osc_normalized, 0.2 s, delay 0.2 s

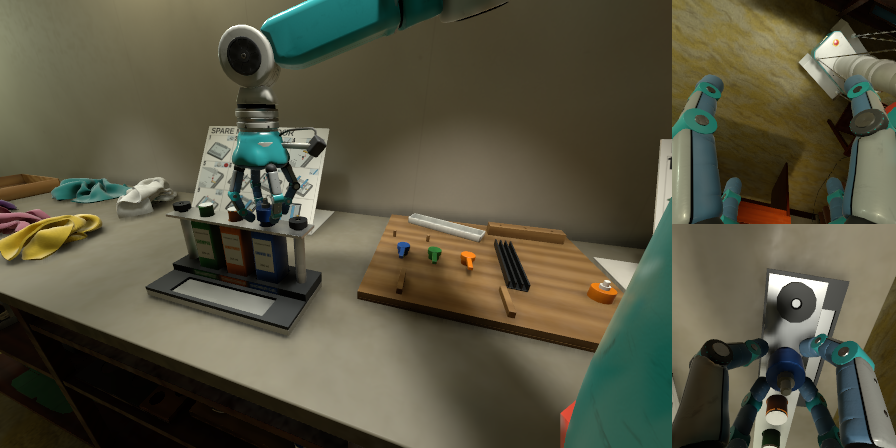R 509 -281 958, 0 0 -100, 21 98 0, 42, tips 0 -28 123, 27 0 123, 0 27 124, -27 0 124. L 346 300 1220, 0 0 -100, 0 -100 0, 126, tips 0 73 123, 73 0 123, 0 -73 123, -73 0 123. Base. Head -46 23. Camera 141 -66 1111, 64 -66 -39, -72 -70 0

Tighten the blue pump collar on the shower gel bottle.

[-0.003, -0.003, 0.004, 0.003, 0.005, 0.685, 0.34, 0.000, 0.000, 0.000, 0.000, 0.000, 0.000, 0.000, 0.000, 0.000, 0.000, 0.000, 0.000, 0.000, 0.000, 0.000, 0.000, 0.000, 0.000, -1.00, 0.000, 0.000, 0.000, 0.000, 0.000, 0.000, 0.000, 0.000, 0.000, 0.000, 0.000, 0.000, 0.000, 0.000, 0.000, 0.000, 0.000]
